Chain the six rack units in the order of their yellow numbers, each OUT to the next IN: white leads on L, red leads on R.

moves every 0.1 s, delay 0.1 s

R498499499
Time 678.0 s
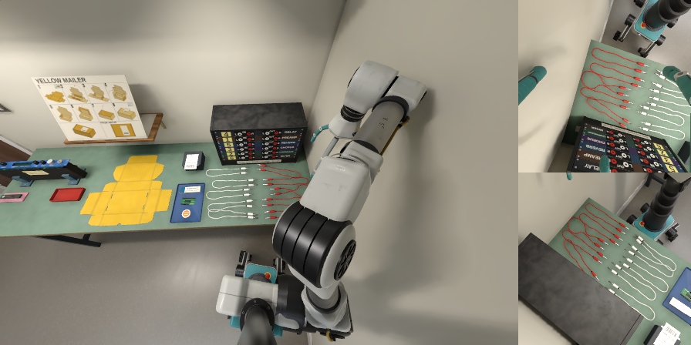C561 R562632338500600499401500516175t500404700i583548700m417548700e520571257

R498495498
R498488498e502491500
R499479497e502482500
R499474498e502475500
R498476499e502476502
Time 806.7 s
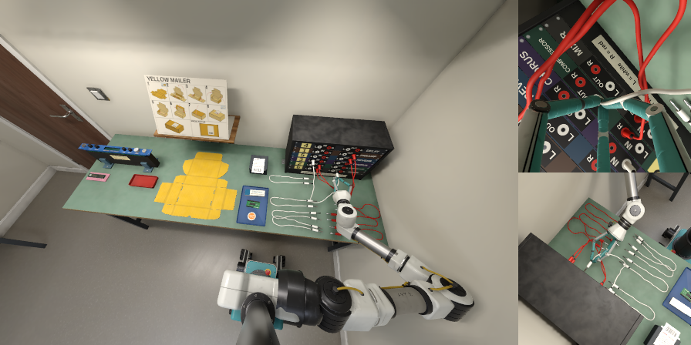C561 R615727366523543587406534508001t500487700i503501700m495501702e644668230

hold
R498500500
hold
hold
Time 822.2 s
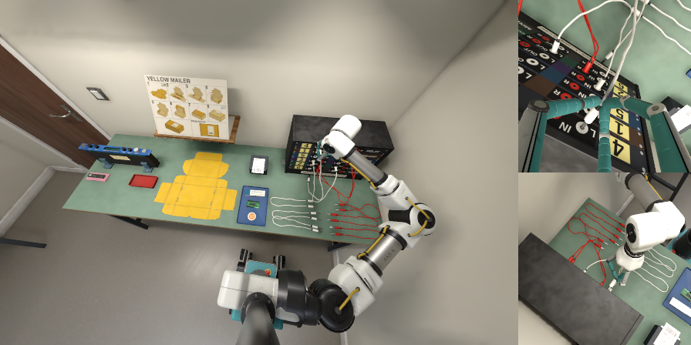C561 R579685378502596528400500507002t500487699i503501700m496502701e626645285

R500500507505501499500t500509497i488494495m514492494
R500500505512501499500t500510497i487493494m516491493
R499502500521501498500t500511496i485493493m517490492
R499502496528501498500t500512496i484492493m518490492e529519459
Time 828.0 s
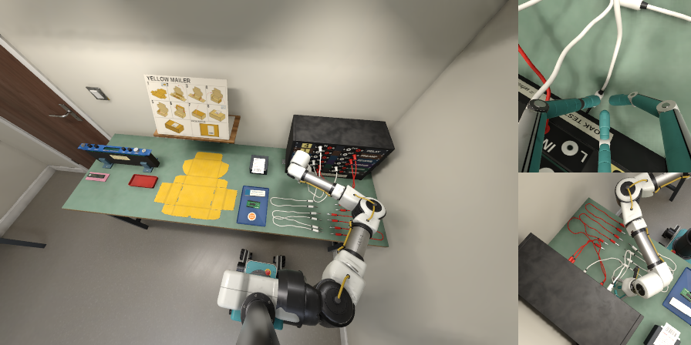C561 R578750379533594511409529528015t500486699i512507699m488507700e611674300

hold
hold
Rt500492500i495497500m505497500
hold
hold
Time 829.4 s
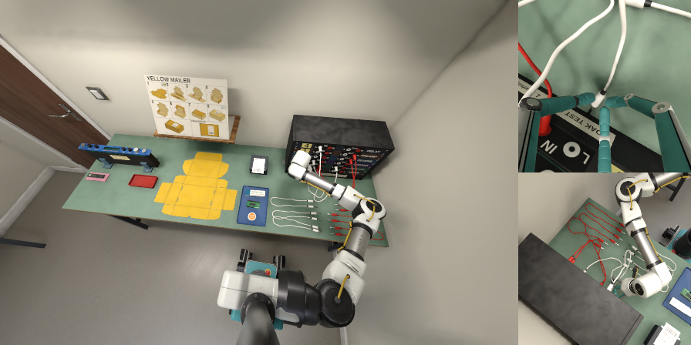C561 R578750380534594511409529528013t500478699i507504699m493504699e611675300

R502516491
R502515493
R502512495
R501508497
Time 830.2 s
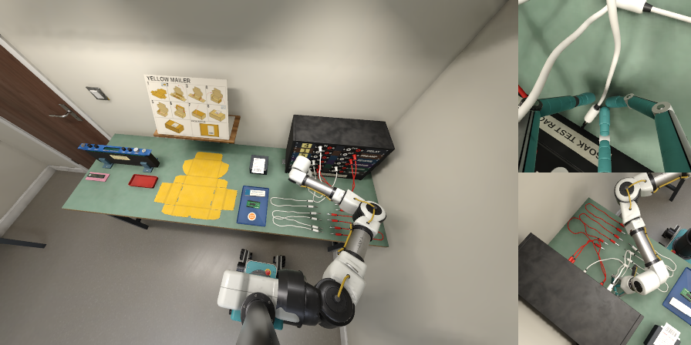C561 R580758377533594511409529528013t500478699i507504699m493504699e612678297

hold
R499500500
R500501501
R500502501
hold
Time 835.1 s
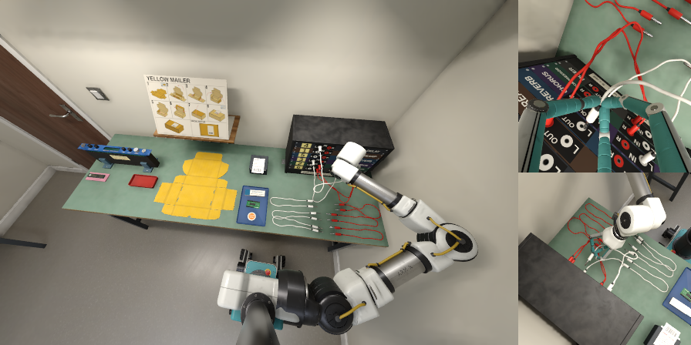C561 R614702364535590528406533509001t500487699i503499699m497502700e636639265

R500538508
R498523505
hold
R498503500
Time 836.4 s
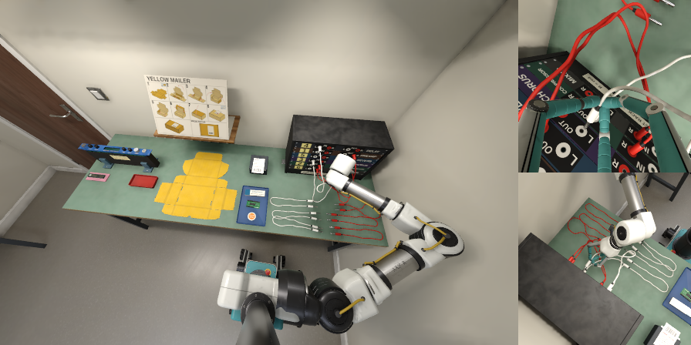C561 R615718369537587532407534514001t500487699i503499699m497502700e636646268

R500499510502501500500
R499498510
hold
R499498503
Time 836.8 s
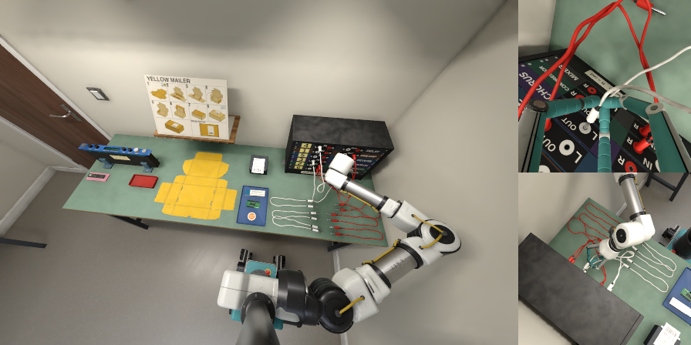C561 R616718372538586534407534517001t500487699i503499699m497502700e635646270

hold
hold
R500499504502499499500
R501500507505498499500
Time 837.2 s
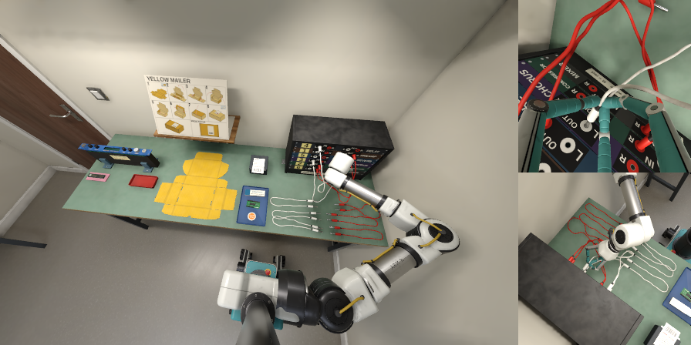C561 R616718373538586534407534517001t500487699i503499699m497502700e635646270

R502501507510496498500
R502502504515494497500
R501502501521491496500t500519493i473487487m525485486
R501503499527489495500t500521492i471486485m528483484
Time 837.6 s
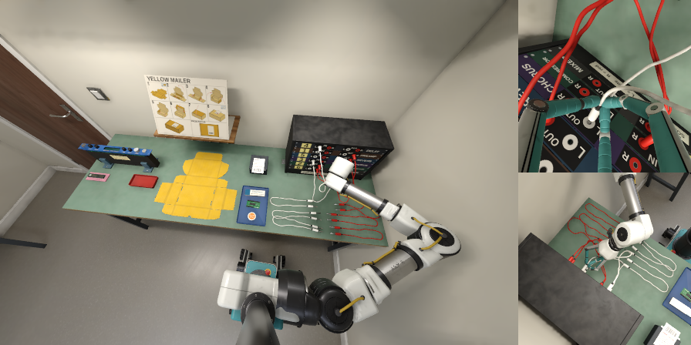C561 R617719376538581544408534517001t500487699i503499699m497502700e637648268

R501503497530487495500t500523491i468484483m531482482
R500503494532486495500t500524490i467483482m532481481
R500503495533485495500
R500503495532485495500
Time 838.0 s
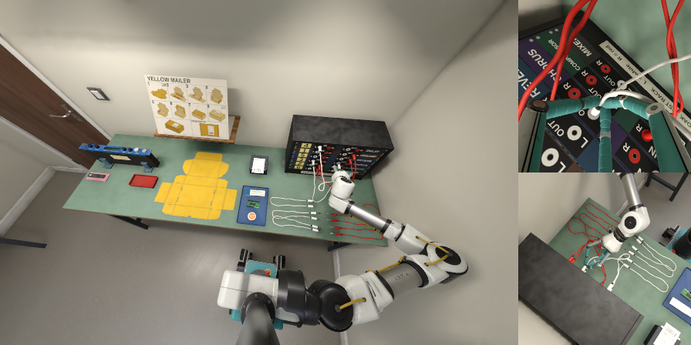C561 R617719377535561571407534516000t500487699i503499699m498503700e642657254

R500503496528486496500
R499502497523488496500
R500502498519490497500
R500501499518491497500
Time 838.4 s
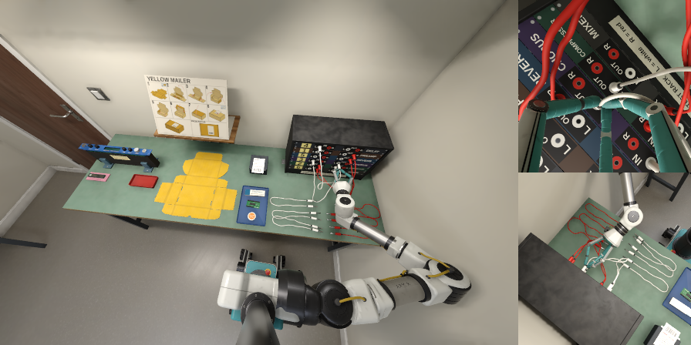C561 R617719377527538588407534514000t500487698i503499699m498504700e644664241

R500501499519491497500
R500502500520491497500e500506498
R500501502515493498500
R499499505
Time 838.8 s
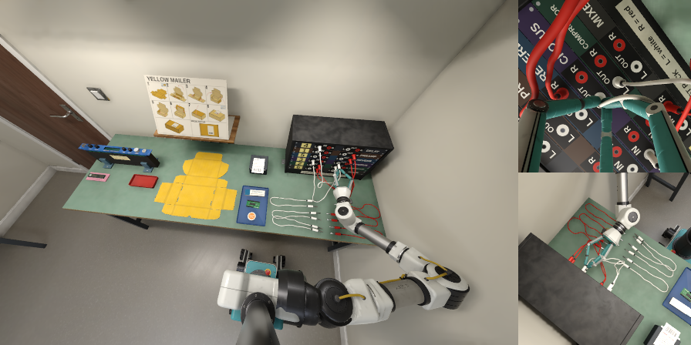C561 R617719377519517597407534512001t500487698i503499699m499504700e644666238

R499498508i467484482
R499497512
R500497515
R500496517
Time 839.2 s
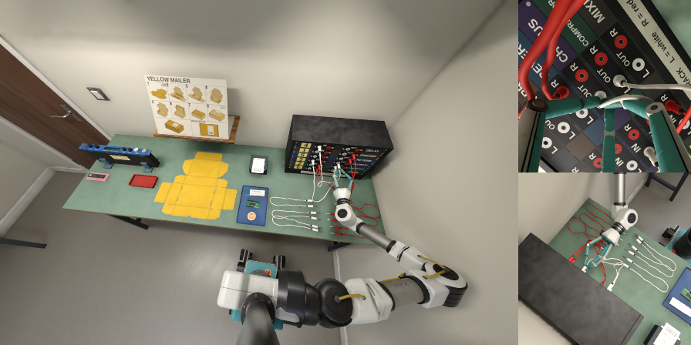C560 R617719378516513598407534511003t500487698i503498699m504507699e644667240

R501496518
R502495518
R501495514
hold
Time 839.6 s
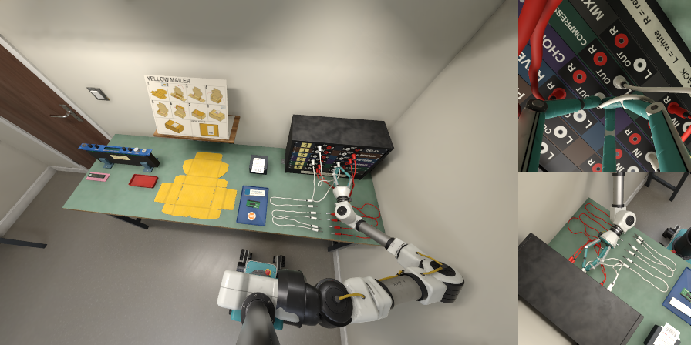C560 R617720381516513598407534511004t500487698i503499698m504507699e644667243

hold
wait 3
R499495502t500522492i470486485m524480484
R498494495t500514497i483494493m510488492
R496492489498501500500t500503500i501504499m493498498
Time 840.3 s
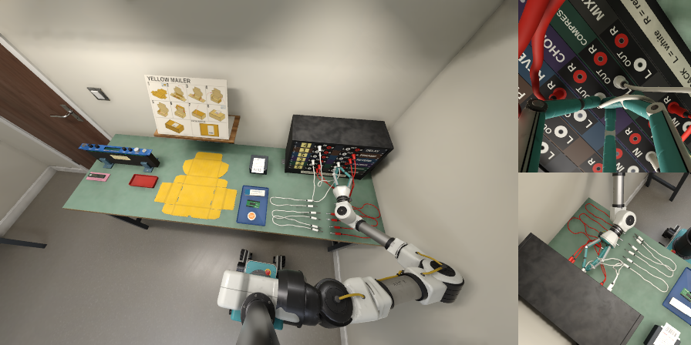C560 R617720382516513598407534511004t500487698i503499698m504508699e644667243

R492489484493503501500t500499502i509508501m486502501
R486483480487505501500i510508500m485498501
R479478477480507502500t500498501i509507500m491499501
R474475480475509503500i506504501m496498501
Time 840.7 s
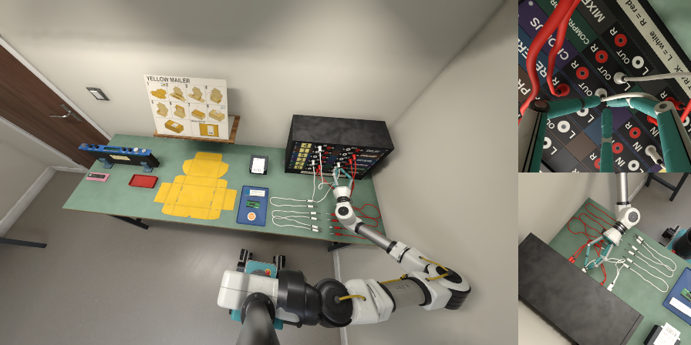C561 R615717376520521596407534512013t500486700i510506699m490508699e644666238

R469474484471510503500i504503501m499499500
R469478486472509503500i500500501
R472482488475508502500i498498500e497480530
R481489490483505501500i497498500
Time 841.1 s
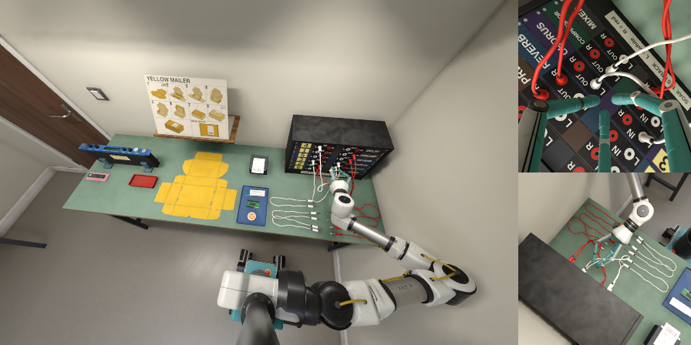C561 R608711371528547584407534512017t500486700i515509700m488507699e644661240

hold
Ri499499500
hold
hold
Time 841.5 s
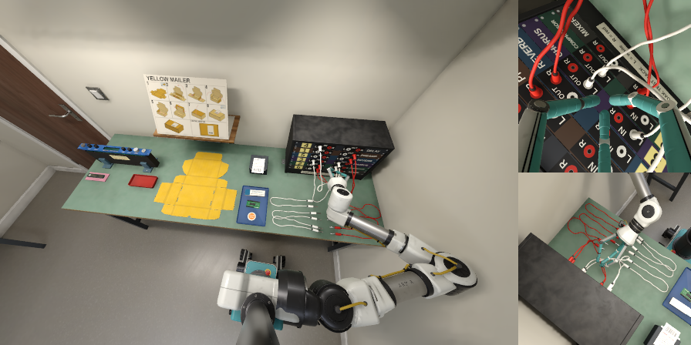C561 R605709368530556577407535511015t500486700i512507700m488507699e644657246

hold
hold
B492498500
B478493500
R499497497 B463488500
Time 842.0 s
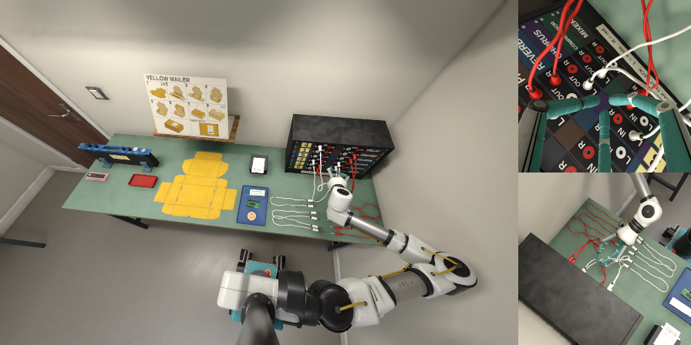C561 R605709367530557577407535511015t500486700i512507700m488507699e644656246

B455484500
B453483501
B459486501
B472491500
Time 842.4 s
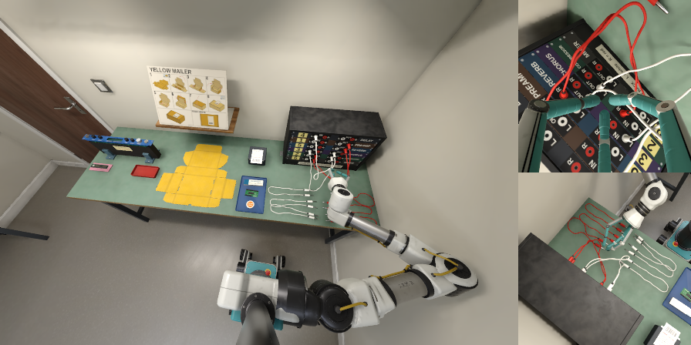C560 R606709368530557577407534511015t500486700i512507700m488507699e644657248

B488497499
hold
hold
hold
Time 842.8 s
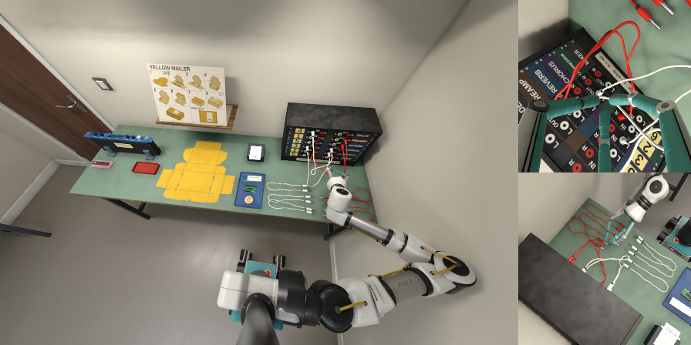C561 R603709369530557577407534511015t500486700i512507700m488507699e642656247

hold
hold
hold
hold
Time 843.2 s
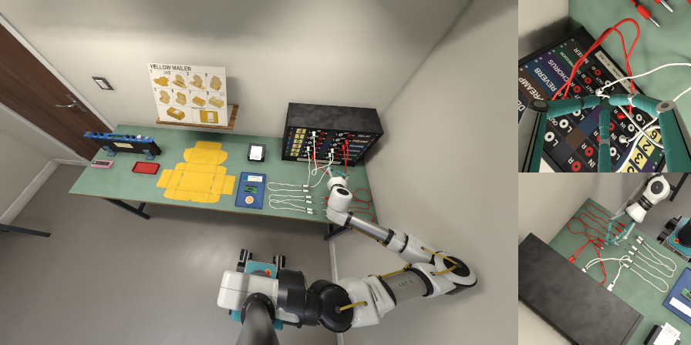C561 R605709368530557577407534511015t500486700i512507700m488507699e644656246

hold
hold
R499499499499500500500
R501499499495501500500
R504499498489501500500
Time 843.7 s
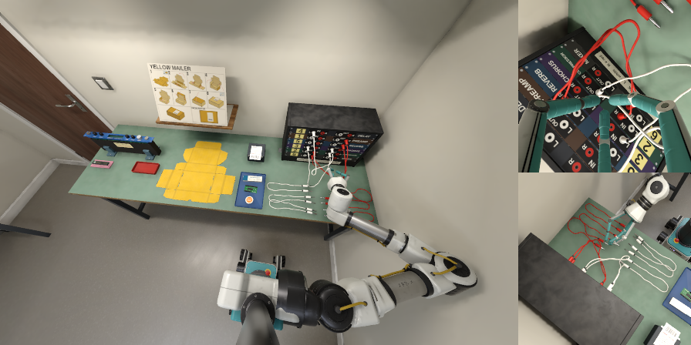C561 R605709368530557577407534511015t500486700i512507700m488507699e644656246

R511498495482501500500
R518498491475501501500
R531501484467500502500
R542506480461498505500
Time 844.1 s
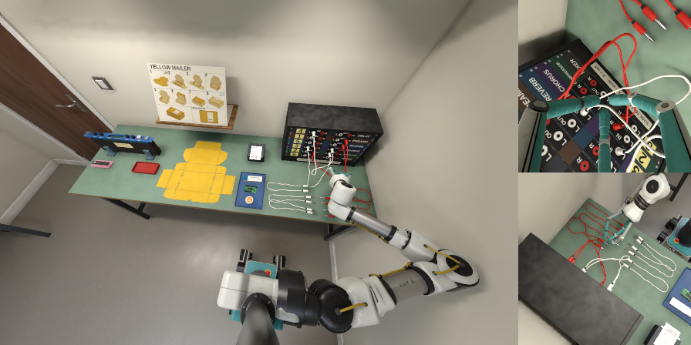C561 R608710366531568566407536506015t500486700i512507700m488507699e643653248

R552519479459495510500
R556532482460492514500e496488511
R553548490466489518500e495496518
R546559499473487520500e492502530
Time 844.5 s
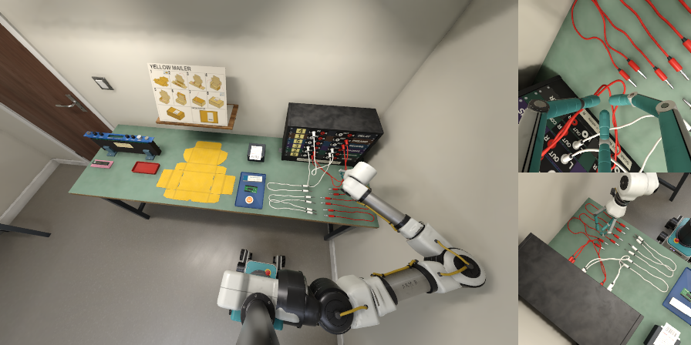C561 R623717359522592533404527489015t500486700i512507700m488507699e642648250

R535567510480485521500e488511540
R523569519486484520500e483518550
R506560526492484518500e479521555
R492546528496484516500e477521552
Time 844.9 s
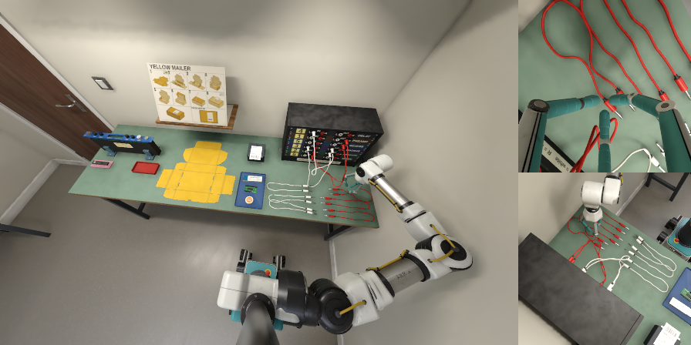C561 R634735358500600510404503472015t500486700i512507700m488507699e639649261

R482526523499485513500
R479511514501487510500
R484502507501491506500
hold
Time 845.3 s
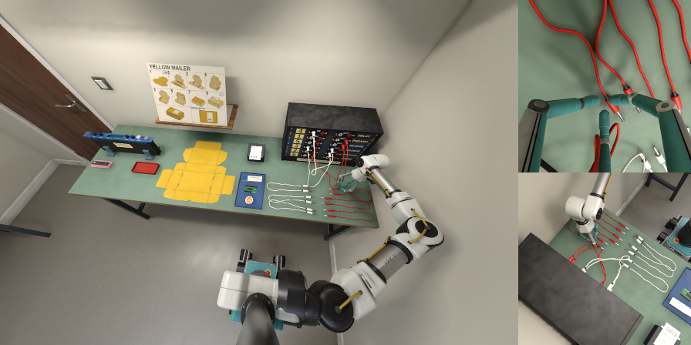C561 R631749365481598502411484457015t500486700i512507700m488507699e632655274

hold
R498499499500499500500
hold
hold
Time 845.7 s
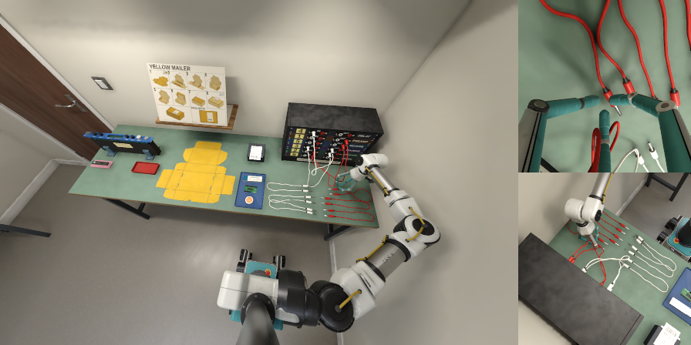C561 R628749366477597502415481451015t500486700i512507700m488506699e632655276

hold
Rt500506500i507504500m504498500
R498498499
Rt500504500
hold
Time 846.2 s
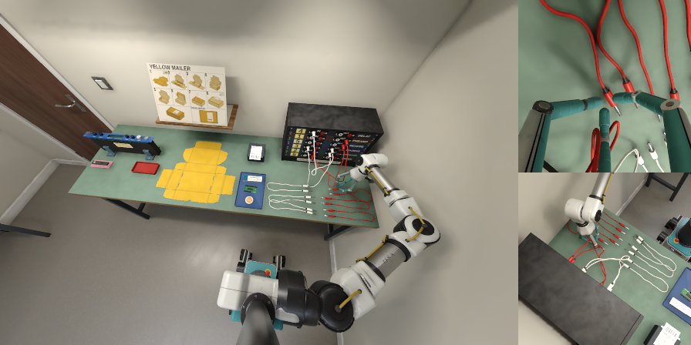C561 R628749366477597502415481451013t500491700i518510700m492505699e632655276

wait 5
R501504499500501500500
R504510498500502500500
R505516498
R506519499500502500500
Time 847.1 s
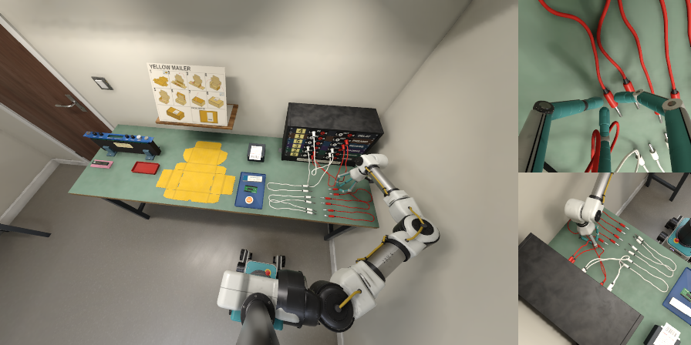C561 R628751366477597502415481452014t500491700i519511700m492504699e632656276

R504518499
R502515499500502499500
R500509499
hold
